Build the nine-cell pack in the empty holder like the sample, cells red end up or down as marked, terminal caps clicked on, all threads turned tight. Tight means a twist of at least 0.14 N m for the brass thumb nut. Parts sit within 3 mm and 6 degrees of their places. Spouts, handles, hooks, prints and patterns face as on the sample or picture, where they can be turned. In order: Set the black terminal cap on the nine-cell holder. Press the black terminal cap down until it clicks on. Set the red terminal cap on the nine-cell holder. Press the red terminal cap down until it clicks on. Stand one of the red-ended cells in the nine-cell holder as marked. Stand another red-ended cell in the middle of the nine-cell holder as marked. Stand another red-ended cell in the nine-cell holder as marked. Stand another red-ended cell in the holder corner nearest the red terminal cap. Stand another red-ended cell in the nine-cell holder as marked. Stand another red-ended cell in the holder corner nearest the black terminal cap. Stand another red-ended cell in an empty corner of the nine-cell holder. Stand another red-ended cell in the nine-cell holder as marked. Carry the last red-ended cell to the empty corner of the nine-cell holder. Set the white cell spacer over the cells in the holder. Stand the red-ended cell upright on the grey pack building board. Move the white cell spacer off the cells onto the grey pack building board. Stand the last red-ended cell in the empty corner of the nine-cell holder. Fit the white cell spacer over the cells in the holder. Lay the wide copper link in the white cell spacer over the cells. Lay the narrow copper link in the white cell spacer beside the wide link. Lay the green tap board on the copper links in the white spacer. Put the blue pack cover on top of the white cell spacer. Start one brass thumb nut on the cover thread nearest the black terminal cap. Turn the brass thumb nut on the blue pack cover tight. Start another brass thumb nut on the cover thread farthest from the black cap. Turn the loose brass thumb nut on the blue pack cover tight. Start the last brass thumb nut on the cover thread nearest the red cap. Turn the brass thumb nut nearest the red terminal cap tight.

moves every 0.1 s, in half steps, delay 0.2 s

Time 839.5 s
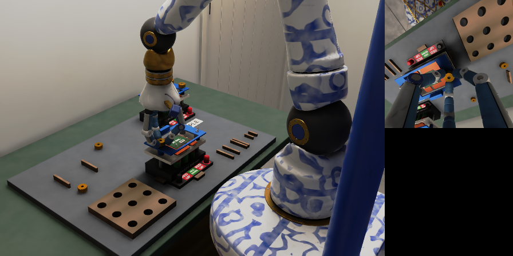C529 R483625462500600500402500520017t500484646i514508646m485509646e538508435

R500498500500602500500
R501498502500602500500
R501498502500602500500
R500500500500602500500
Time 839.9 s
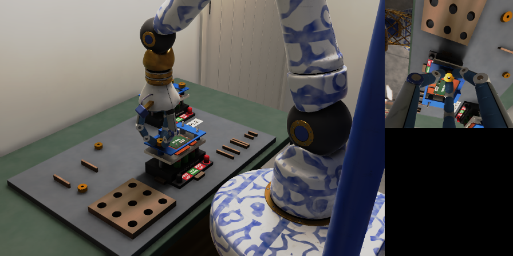C529 R483625463500600500452500588017t500484646i515508646m486509646e536508433

R502500499500602500500
R502498499500602500500
R500498500500602500500
R500500500500602500500
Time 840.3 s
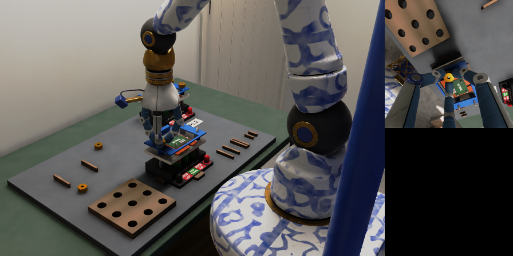C529 R483625463500600500518500598017t500484646i515508645m486509646e535508431

R500500500500602500500
R500498500499602498500
R500498500499602498500
R500500500502602499500
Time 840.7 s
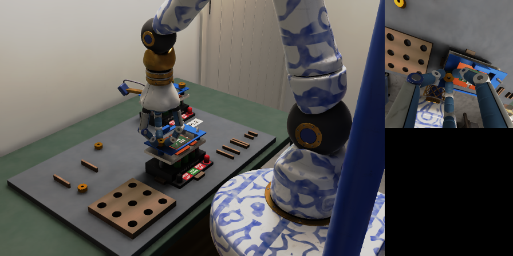C529 R483625463499600500582501558017t500484646i514508645m486509646e534508429

R499498498502596499500e501498497
R499498498500560500500
hold
R500498500500502500500t500505498i492497497m506494497
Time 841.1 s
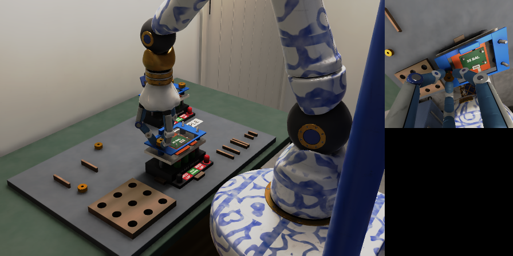C529 R483625463500600500598500481017t500484646i515508645m486509646e533508428

Rt500504498i493498497m504495497
Ri495498498m504496498
R500500500500496500500t500501499i498499499m502499499
R500500500500490500500t500499500i501500500m501500500
